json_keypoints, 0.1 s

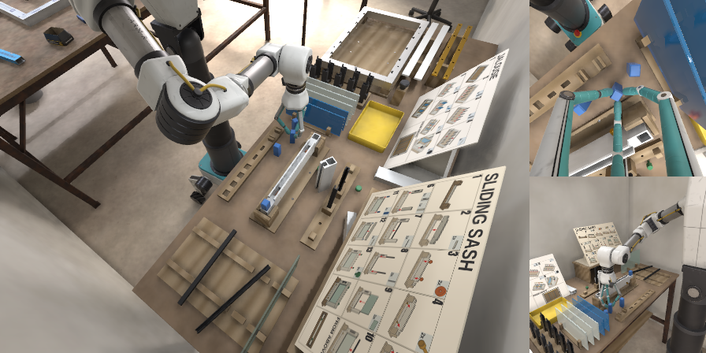R 403 14 858, 0 0 -100, 93 38 0, 20, tips 0 -17 199, 15 8 199, -13 8 199. Base. Camera 668 -545 1590, -31 40 -86, 86 51 -7
{"arm": {"points": [403.0, 14.1, 977.5, 384.7, 6.0, 857.5, 422.0, 21.2, 857.6], "thumb": [0.0, -16.9, 198.6], "index": [15.1, 8.4, 199.0], "middle": [-13.3, 7.6, 198.9]}, "base": [0.0, 0.0, 0.000]}

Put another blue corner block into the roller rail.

{"arm": {"points": [402.9, 14.2, 977.6, 391.5, 8.9, 857.6, 415.2, 18.5, 857.7], "thumb": [0.0, -7.6, 195.9], "index": [2.2, 1.3, 194.9], "middle": [-0.9, 0.0, 194.0]}, "base": [0.1, 0.0, 0.000]}
